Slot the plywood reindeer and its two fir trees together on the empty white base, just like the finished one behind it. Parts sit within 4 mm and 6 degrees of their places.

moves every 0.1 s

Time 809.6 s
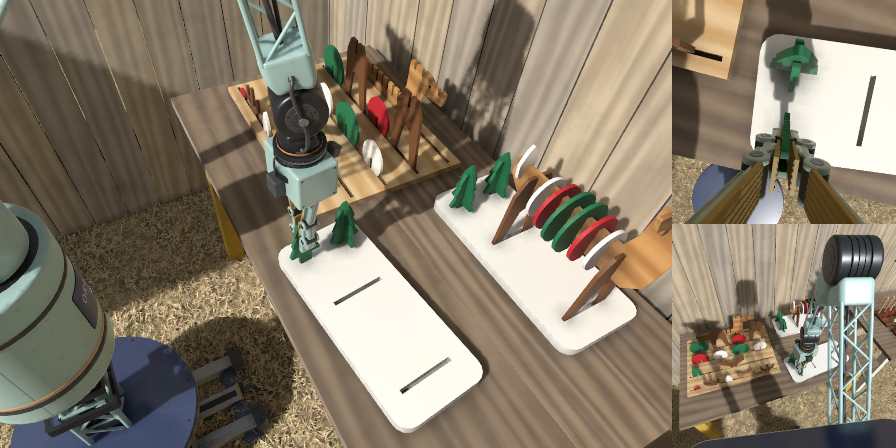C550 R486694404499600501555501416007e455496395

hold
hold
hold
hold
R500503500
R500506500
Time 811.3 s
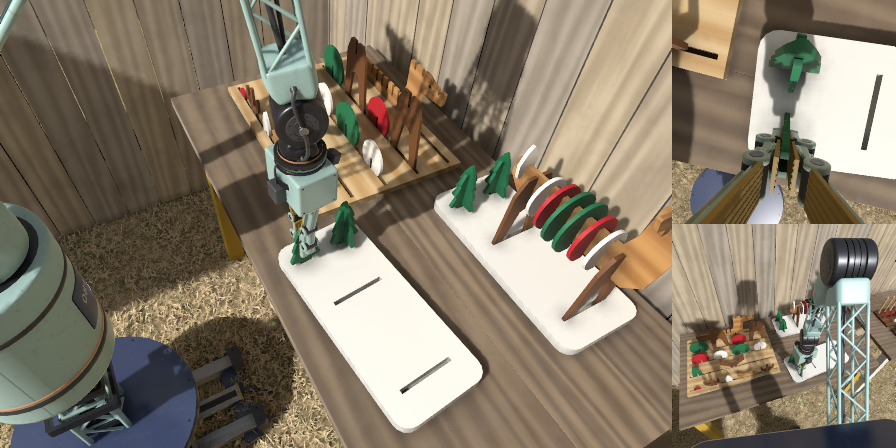C550 R486698404499600501555501416008e458499396

hold
hold
hold
hold
hold
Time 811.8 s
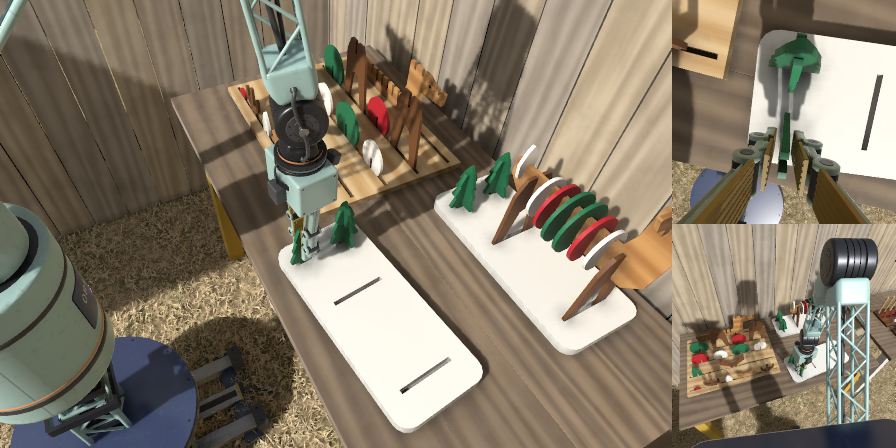C550 R486698404499600501555501416022e459499396

hold
hold
hold
hold
hold
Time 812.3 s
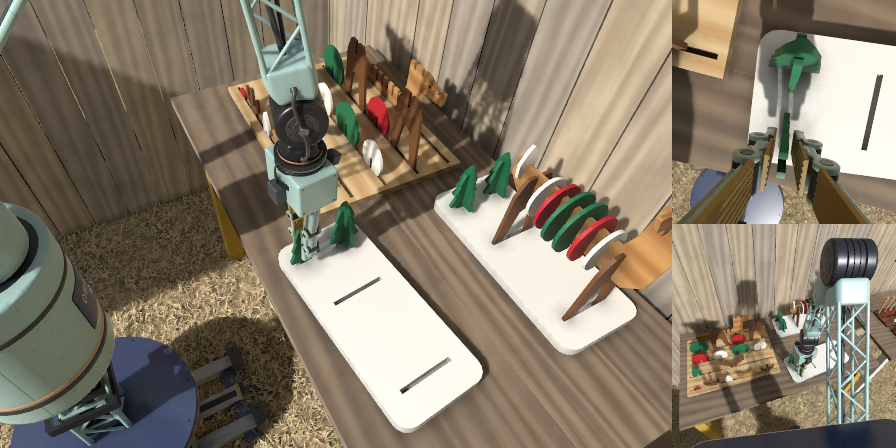C550 R486698404499600501555501416022e459499396

hold
hold
hold
R500495500
R500489500
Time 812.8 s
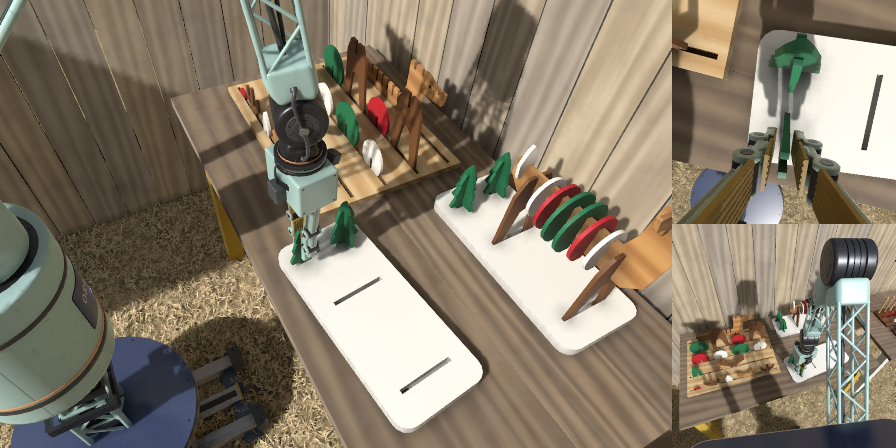C550 R486698404499600501555501416022e458499396

R500480500
R500475500
R500469500
R500468500
R500471500
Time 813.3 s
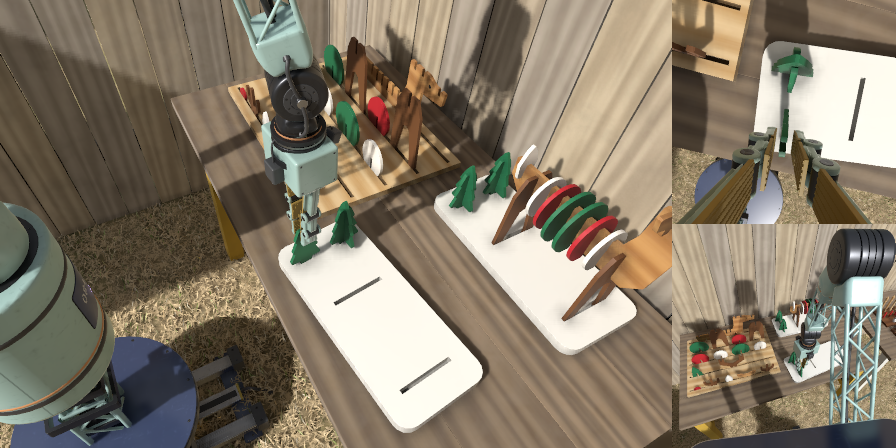C550 R486684404500600501555501417022e446489393

R500475500
R500475502
R499472506
R497470516500498500500
R496472527500496500500
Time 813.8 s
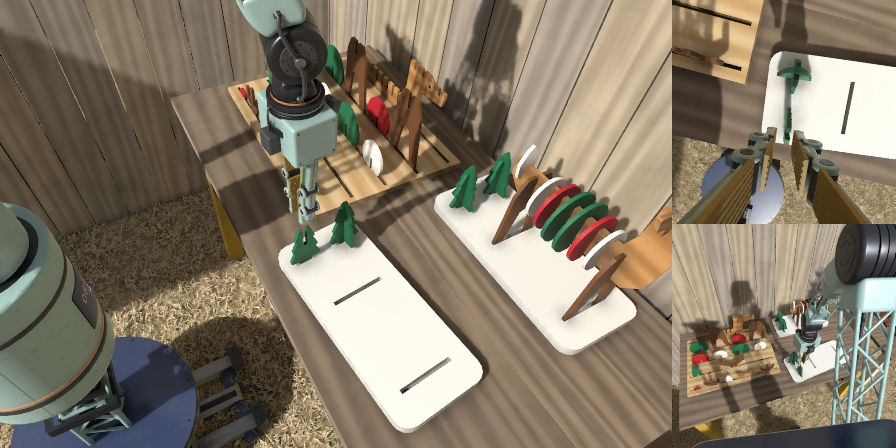C550 R486669407500600501556501417022e433480391

R493477540500492501500
R492483550500489501500
R490490556500487501500
R490494558501486500500
R490499557501485500500
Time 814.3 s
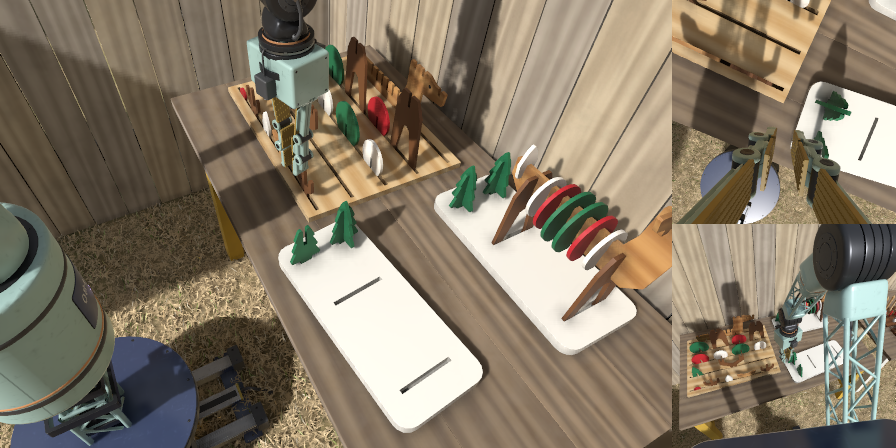C550 R481661429500600499569499427022e423477404

R490501558502484501503
R489502558502484501500
R490502557502484501504
R489502558503483501500
R490503558503483501500
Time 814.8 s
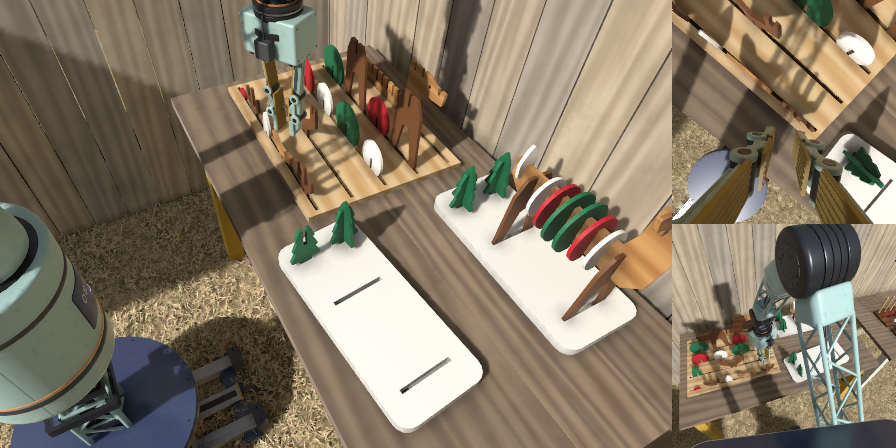C550 R475661462500600498588499453026e420481421

R490502558502483501500
R490502559502482500503
R490502558502482500500
R490502557503483501500
R490502558503483501500
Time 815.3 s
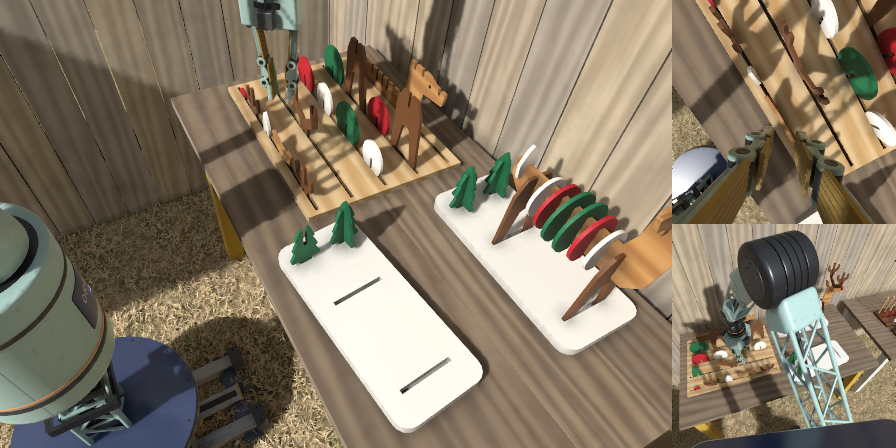C550 R470661492500600498599500483029e417487437

R490503558502483500500
R490502558502483500500
R490502558502483500500
R491502558502484500500
R490503558502484500500
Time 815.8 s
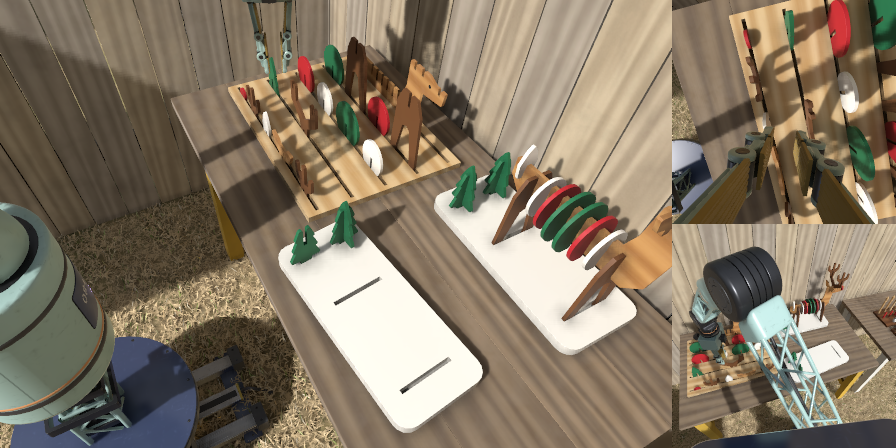C550 R465662519500600498599500510029e414496454

R490503558502484500500
R490504557503485500500
R490507557503486500500
R491511556502487500500
R492517552502490500500
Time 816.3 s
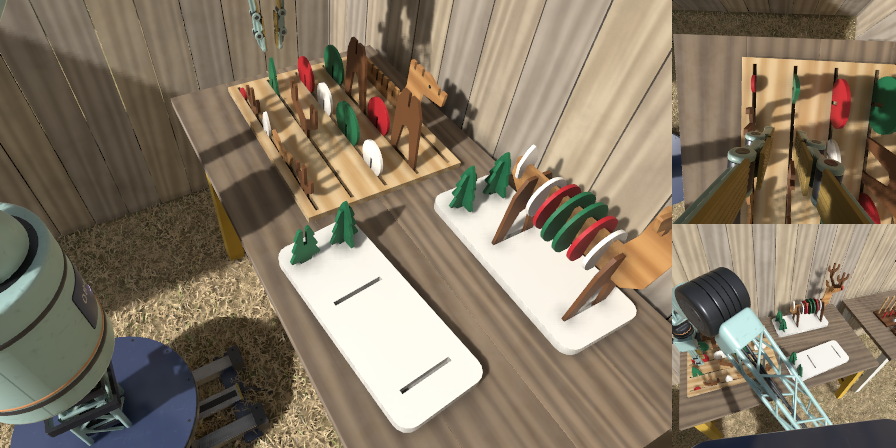C550 R458664551500600498592501539029e411508471

R493522544502493500500
R495526530
R497527519
R499523508
R501516503
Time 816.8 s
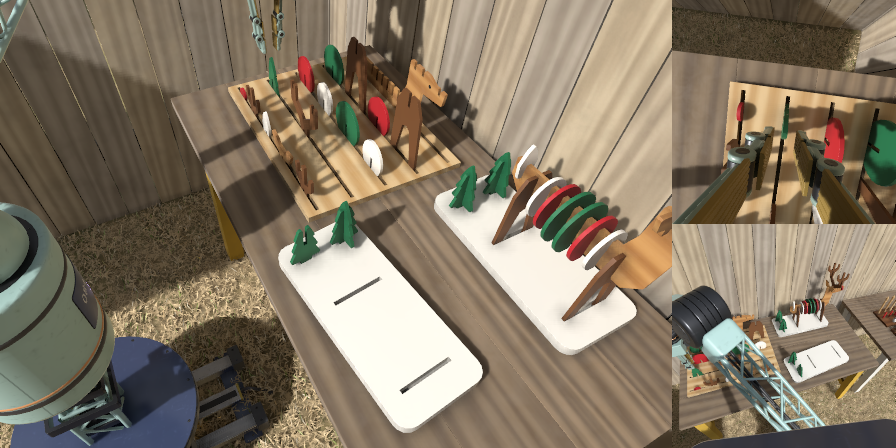C550 R456676566500600498590501545029e412521483

R501507500
hold
R500501499
hold
hold
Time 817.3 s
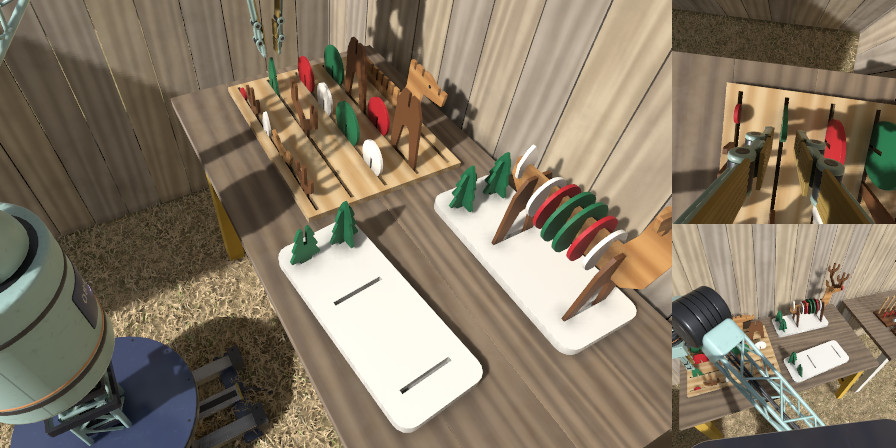C550 R456678566500600500590500544029e412521483

hold
R500504500
R500509500
R500515500
R500516500
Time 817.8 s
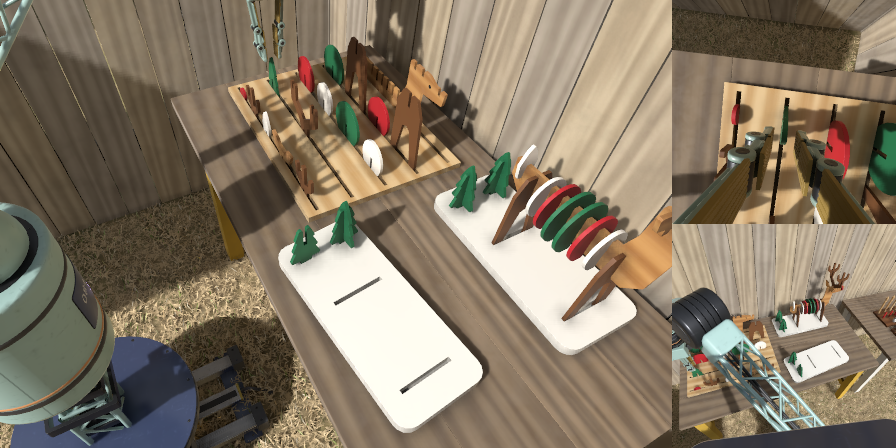C550 R456682566500600500590500544029e413523484

R500514500
R500509501
R500505500
hold
hold
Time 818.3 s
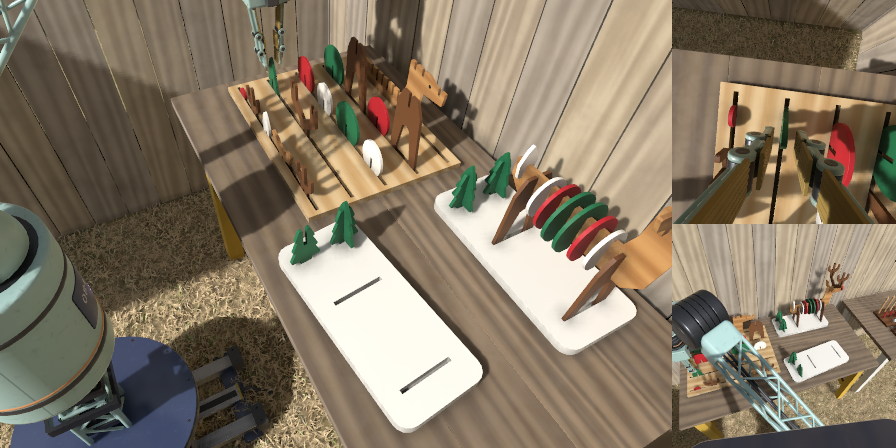C550 R456686566500600500590500544029e414526486

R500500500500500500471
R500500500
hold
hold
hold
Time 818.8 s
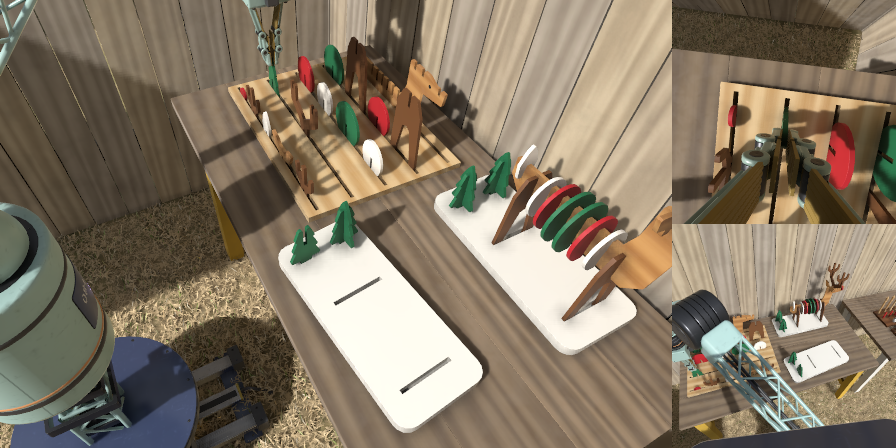C550 R456686566500600500590500544007e414526486

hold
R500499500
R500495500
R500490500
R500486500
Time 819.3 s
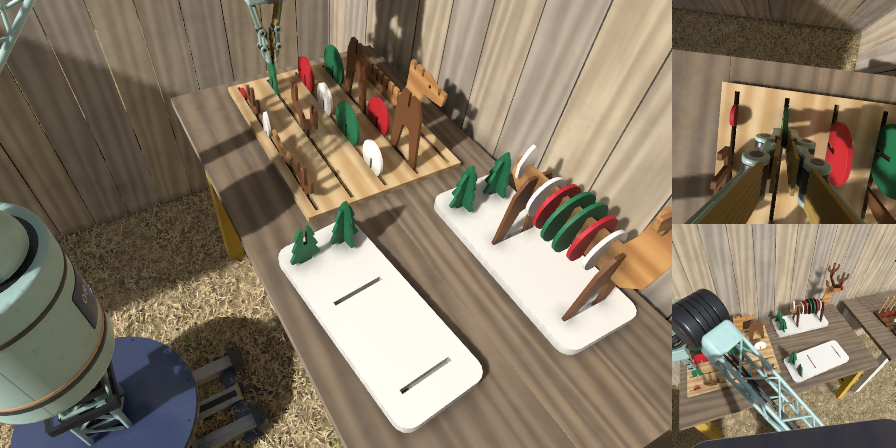C550 R456683566500600500590500544008e413525485

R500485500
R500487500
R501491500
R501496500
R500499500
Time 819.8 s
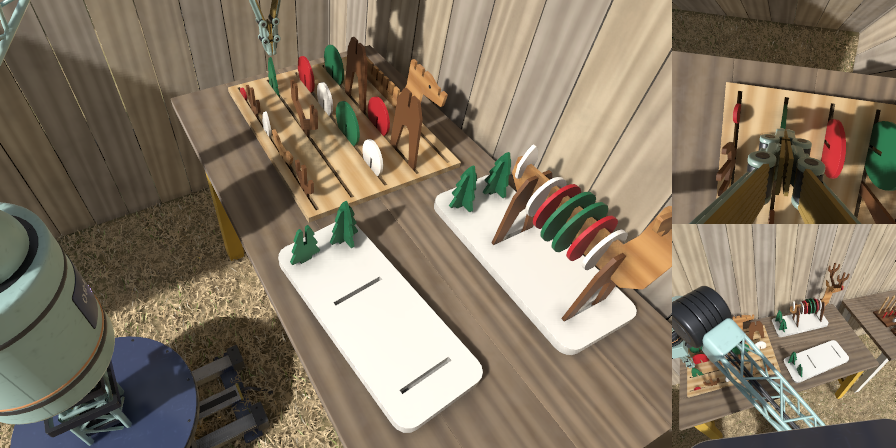C550 R456678566500600500590500544000e412522483

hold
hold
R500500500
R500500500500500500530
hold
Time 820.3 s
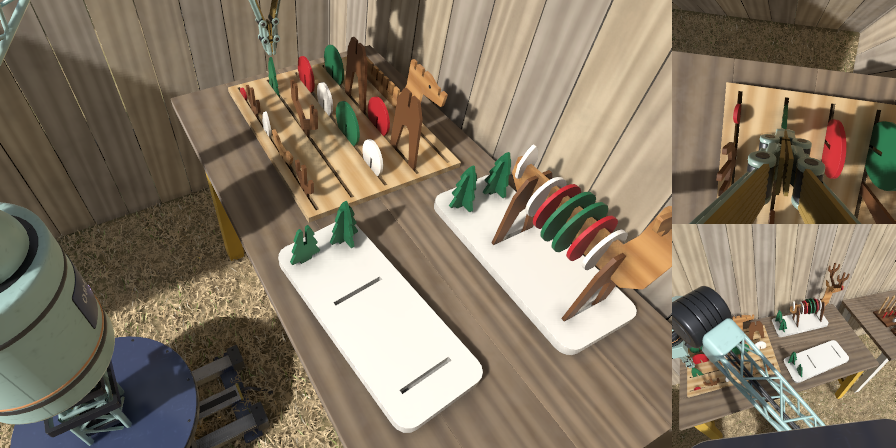C550 R456678566500600500590500544000e412522483

hold
hold
hold
hold
hold
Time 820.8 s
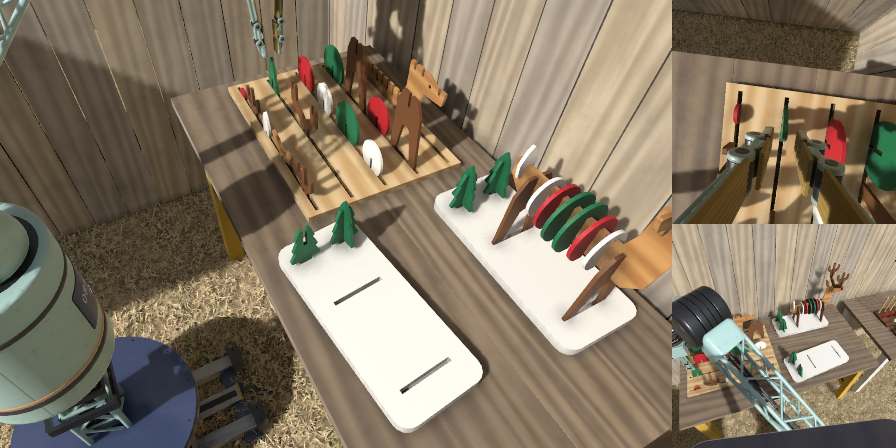C550 R456678566500600500590500544030e412522483

hold
hold
hold
hold
hold
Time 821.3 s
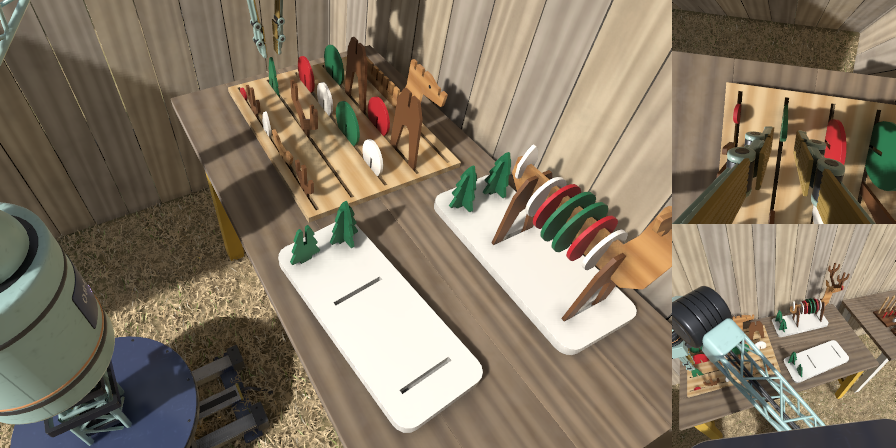C550 R456678566500600500590500544030e412522483

hold
hold
hold
R500504501
R499509501
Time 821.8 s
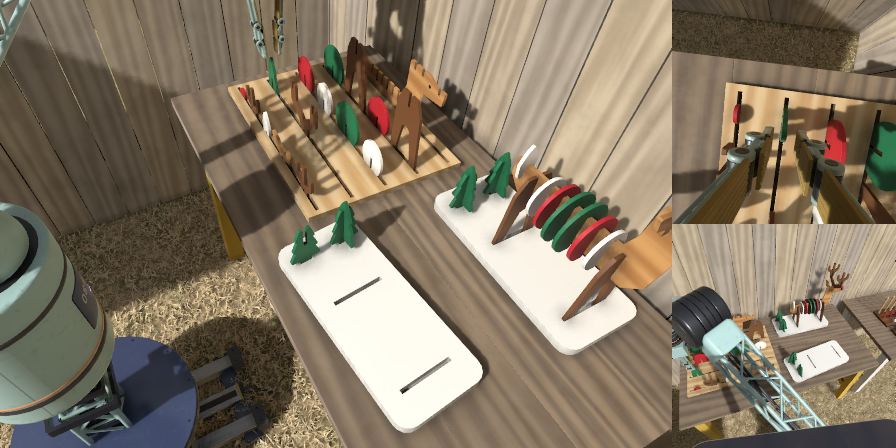C550 R456679566500600500590500544030e412522484

R499514501
R500515500
R500513500
R500509501
R500504501
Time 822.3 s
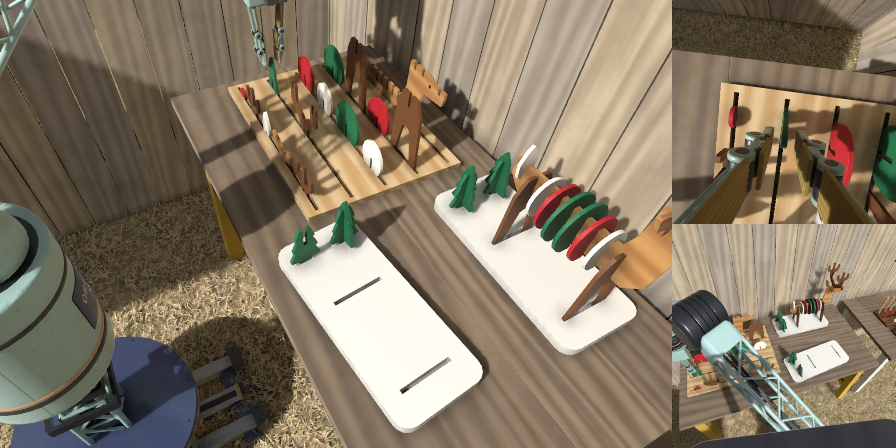C550 R455686567500600500590500544030e413526486

hold
R500500499500500500470
hold
hold
hold
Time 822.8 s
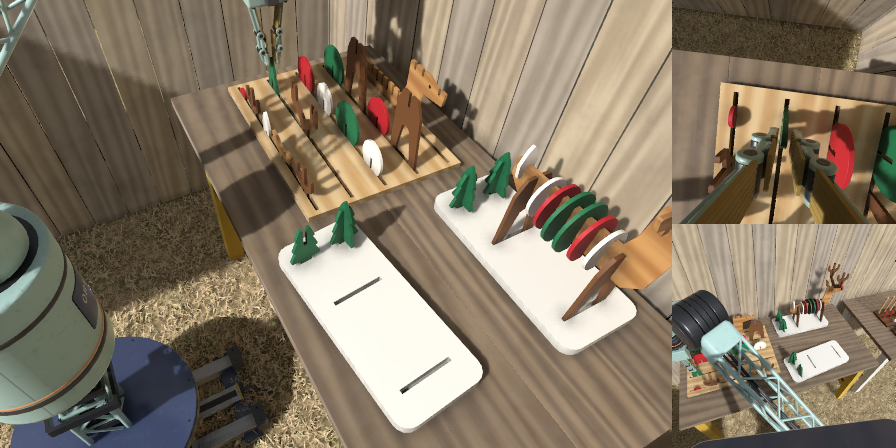C550 R456686566500600500590500544010e413526486

hold
hold
hold
R500495500
R500490500
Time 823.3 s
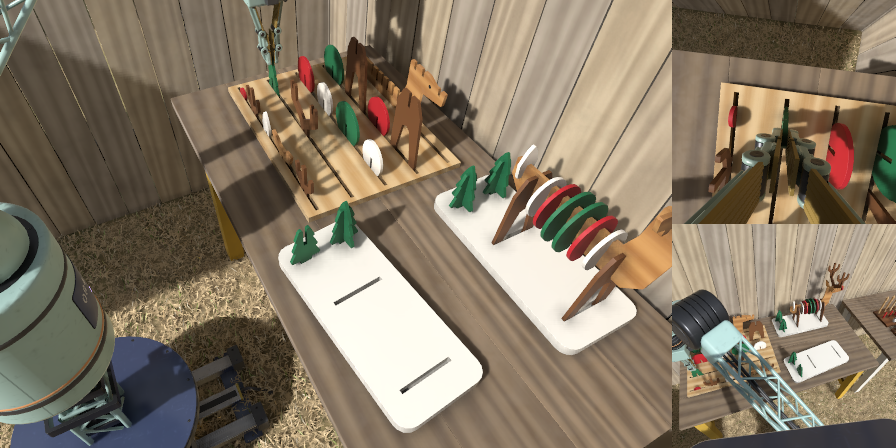C550 R456685566500600500590500544007e413525486

R500485500
R500485501
R500487500
R500491500
hold
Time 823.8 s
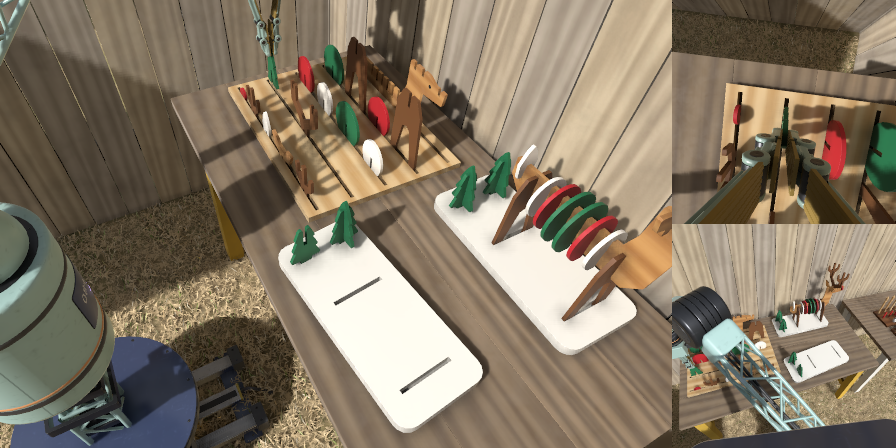C550 R455678566500600500590500544007e412522484

hold
hold
R500500500
R500498500
R500492499
R500484497
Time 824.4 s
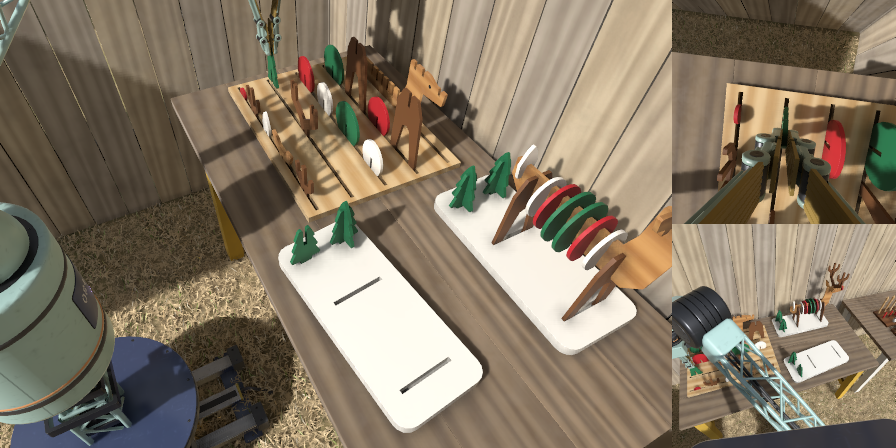C550 R456677566500600500590500544007e412521483

R502475492
R503470485
R505468472500499501500
R507470460
R508475452499499501500
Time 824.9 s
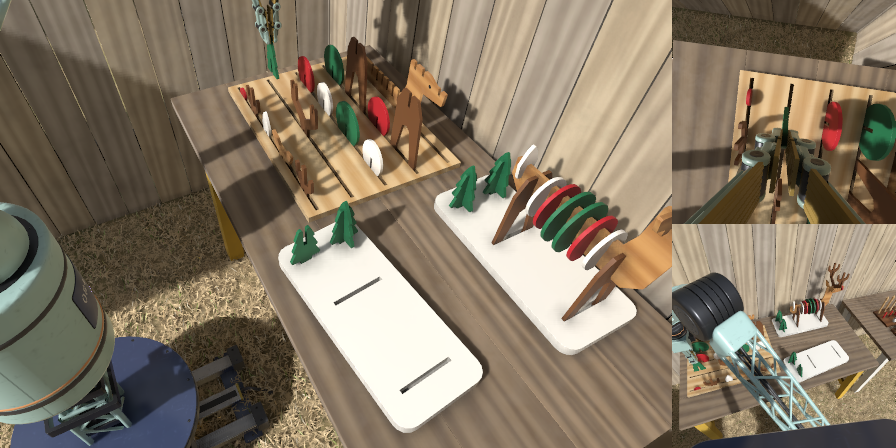C550 R457664558500600501589499545007e410508471

R509481449
R509487446
R510489445498499500500
R510491445
R510492445497498501500
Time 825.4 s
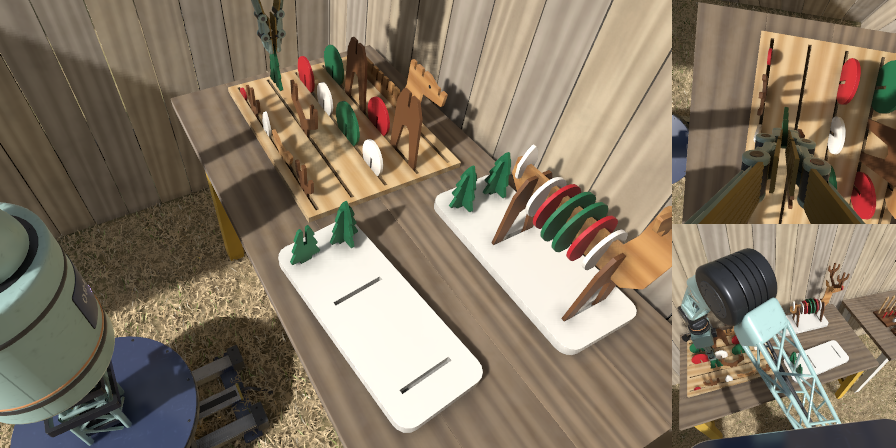C550 R462656530500600502589499546007e411493453

R510492445
R510492445
R510492444498499500500
R510492444498498500500
R510493444
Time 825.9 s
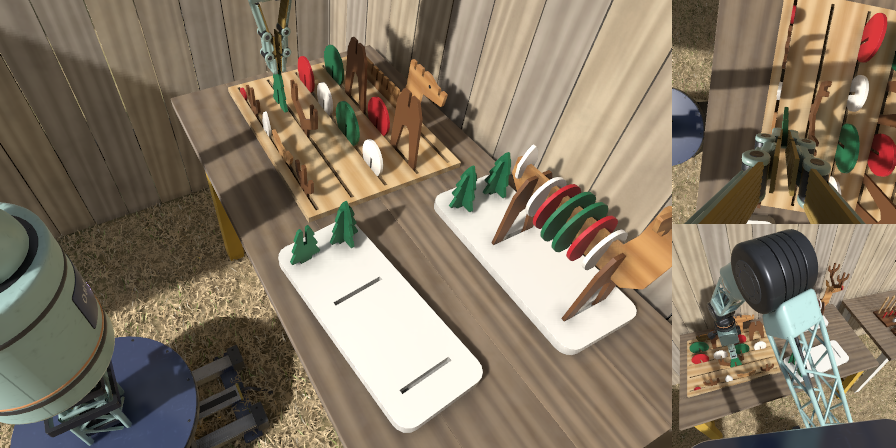C550 R468651499500600502587499549007e412483435

R510492444498499500500
R510493445498499500500
R510492445497499500500
R510492445497499500500
R510492445498498500500
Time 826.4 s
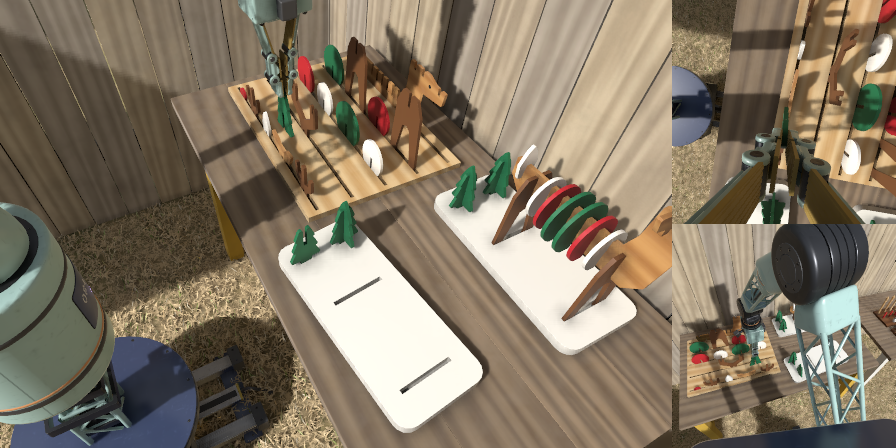C550 R474647470500600502586499551007e412476417

R510493445
R510493445497499500500
R510492444497499500500
R510492444
R511493444498499500500
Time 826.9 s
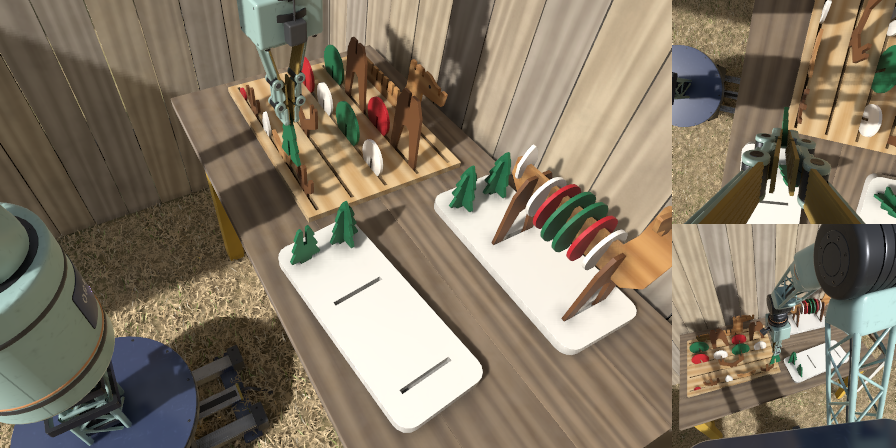C550 R479643441500600502585499553007e410470400

R511495445
R511497445497499500500
R510501445
R509508450497499499500
R508514459
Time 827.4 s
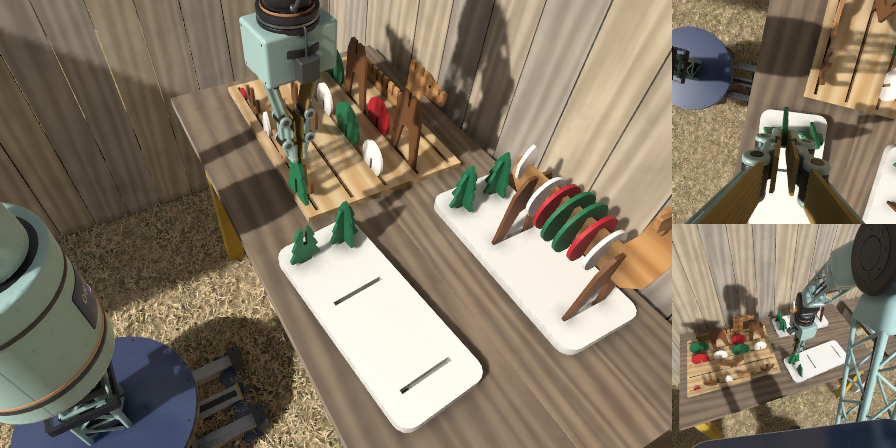C550 R484642413499600502584499554007e411468387

R506520471
R504523482
R502520492498500500500
R501514497
R501508500
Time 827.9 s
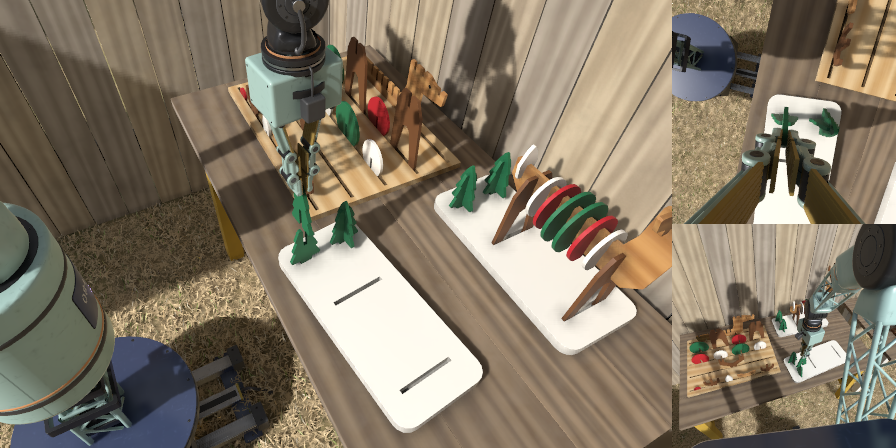C550 R486652404499600500584501555007e419472386

hold
hold
hold
R500501500
R500504500
R500508500
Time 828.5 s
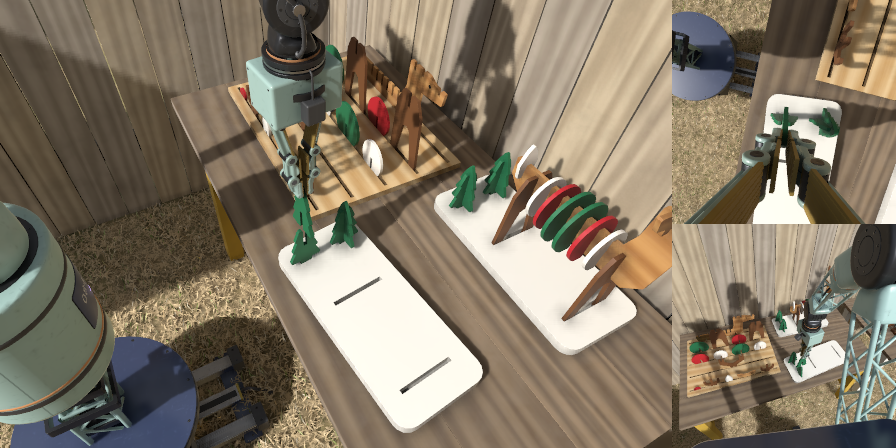C550 R486653404500600500584501555007e420472386

R500512500
R500516500
R500519500
R500520500
R500520501
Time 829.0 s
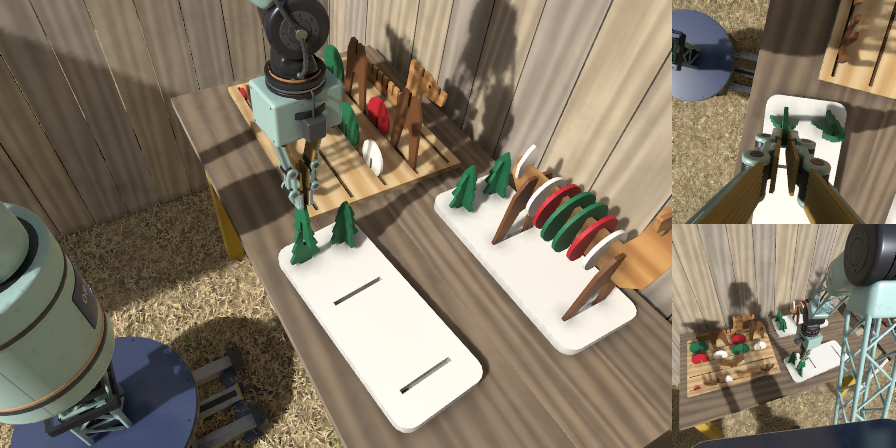C550 R486662404499600500584501555007e428476388

R500520500
R500519500
R500520500
R500520500
R500519500
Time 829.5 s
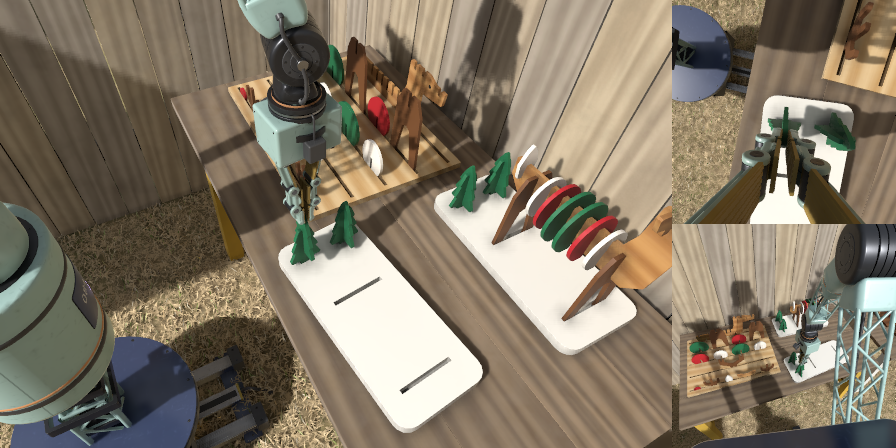C550 R486671404499600500584501555007e437482391

R500516500
R500512500
R500508500
R500503500
hold
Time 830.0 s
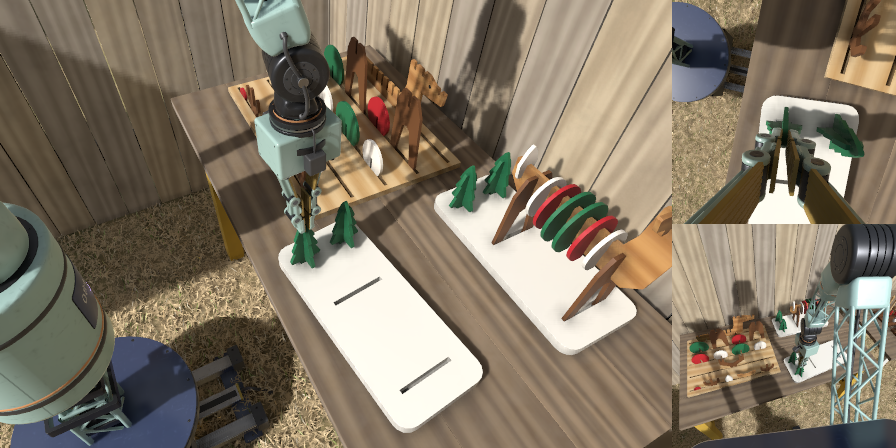C550 R486678404500600500584501555007e441485392

hold
R500501500500500500510
hold
hold
hold
hold
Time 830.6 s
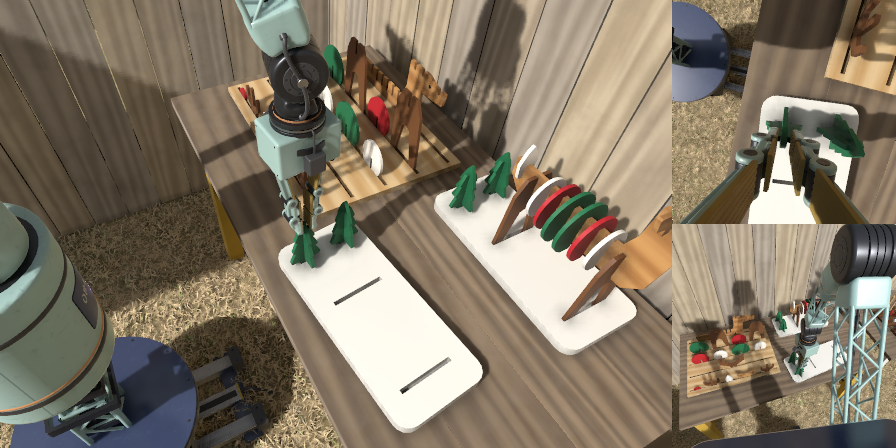C550 R486678404500600500584500555017e442485392

hold
R500495500
R500491500
R500486500
R501484500
R501478501
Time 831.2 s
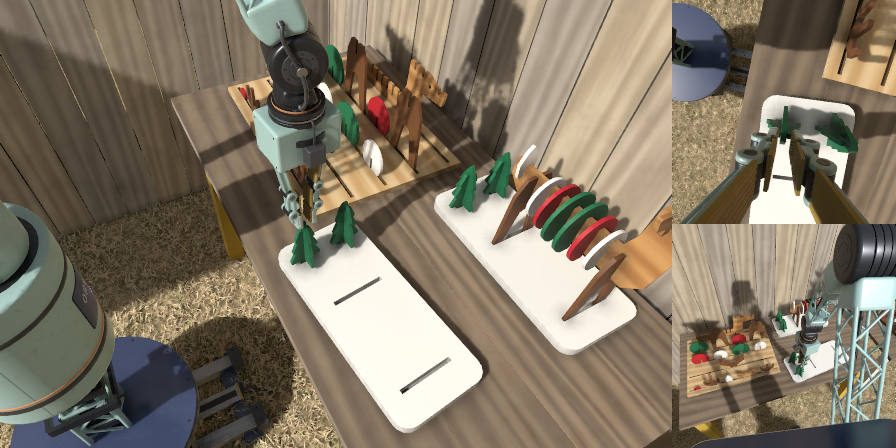C550 R486673404500600500584500555017e437482391

R503473504
R508469512
R514469520
R521471529500501501500
R526475536
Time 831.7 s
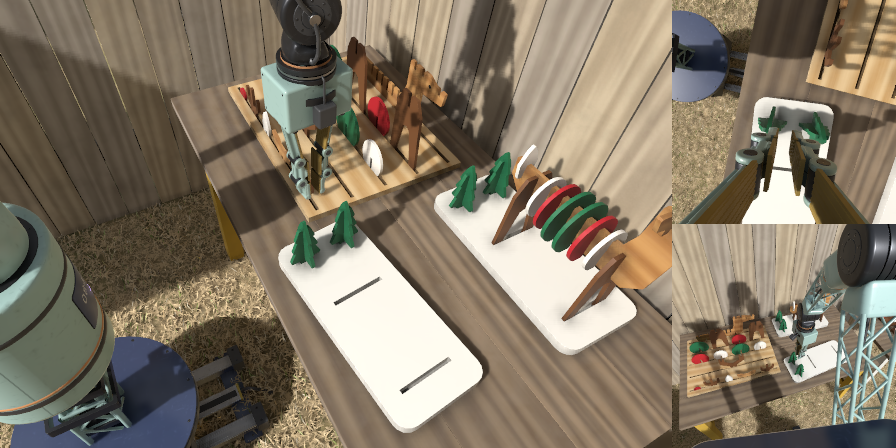C550 R492657412500600500584500554017e427476392

R530482541500502500500
R531486544500502500505
R531490544501502500500
R532493544501502499509
R532494544
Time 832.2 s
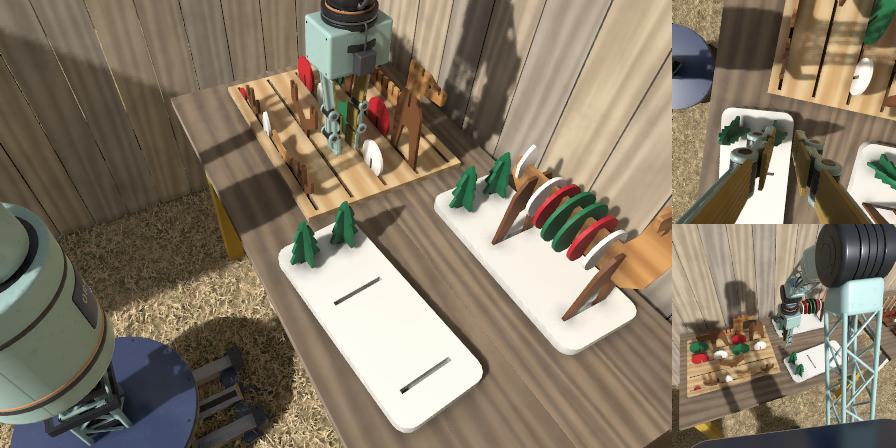C550 R506650432499600498586502551026e432481402

R531494545502502499504
R531494544502502499500
R532494544502502499500
R532495545
R532495544502502498500
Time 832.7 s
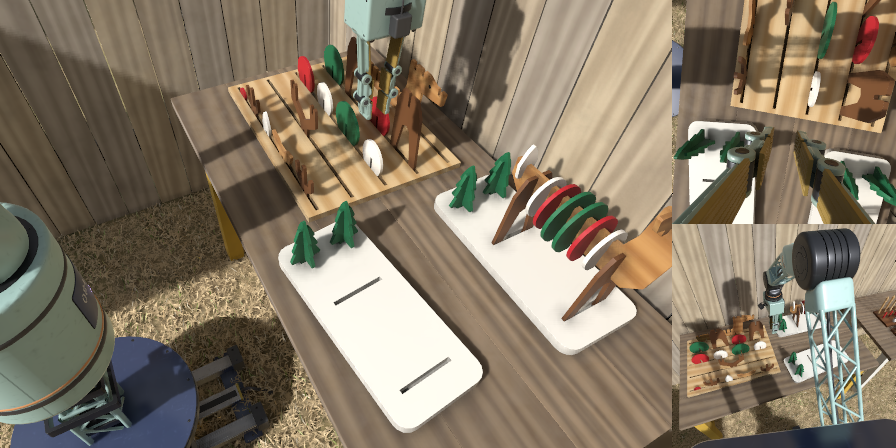C550 R523646457498600498587502548030e441491414

R531496545502502498500
R532496544501502498500
R532500544
R531505543502502499500
R527511538
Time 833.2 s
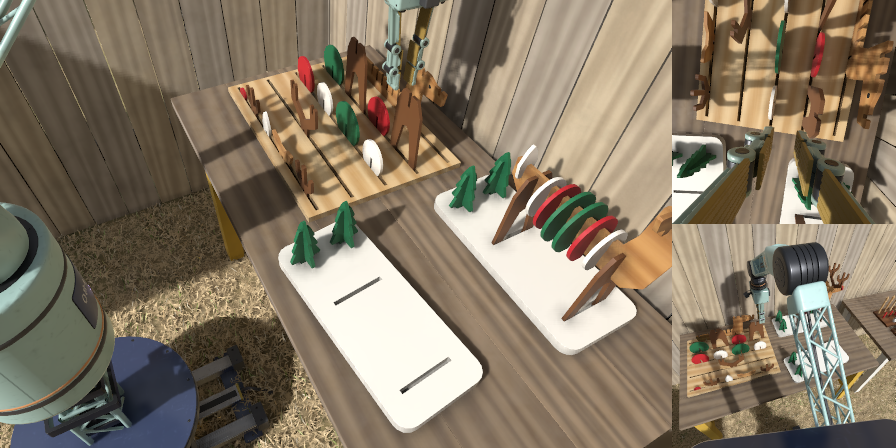C550 R538644478499600498589502546030e451505427

R523517532
R515522522
R510524513
R504520505501500498500
R501513502
